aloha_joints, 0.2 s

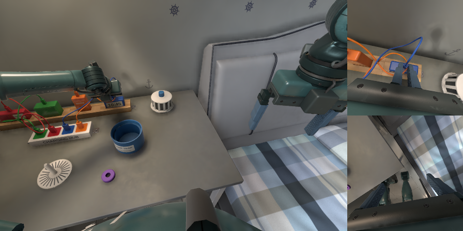R joints 109 52 -90 120 -72 97 -111, 369 -193 996, 0 0 -100, 0 -100 0, 110. L joints 93 54 -110 94 -132 57 -101, 609 348 850, 62 23 -75, 34 -94 0, 13. Torso joints 317. Base. Camera 110 11 1249, 71 10 -69, 14 -99 0
[1.631, 0.939, -1.926, 1.640, -2.300, 0.998, -1.767, 0.12, 1.906, 0.914, -1.568, 2.092, -1.258, 1.699, -1.942, 1.00, 0.317, 0.000, 0.000, 0.000]

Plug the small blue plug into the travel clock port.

[1.613, 0.934, -1.931, 1.632, -2.293, 0.993, -1.765, 0.00, 1.906, 0.911, -1.569, 2.089, -1.258, 1.700, -1.943, 1.00, 0.317, 0.000, 0.000, 0.000]
